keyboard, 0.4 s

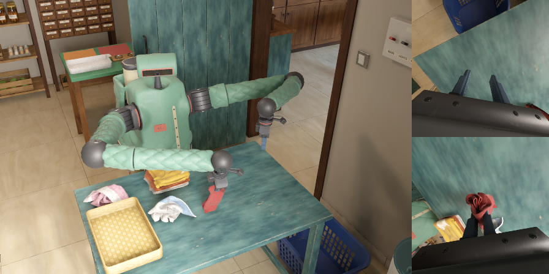R 38 1138 1383, -8 93 37, 21 38 -90, 12. L 277 1121 1689, 0 100 0, -20 0 -98, 44. Base. Camera 1282, 0 54 84, 100 1 0

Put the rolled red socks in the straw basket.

R> d14 f21 s22 q1 x2
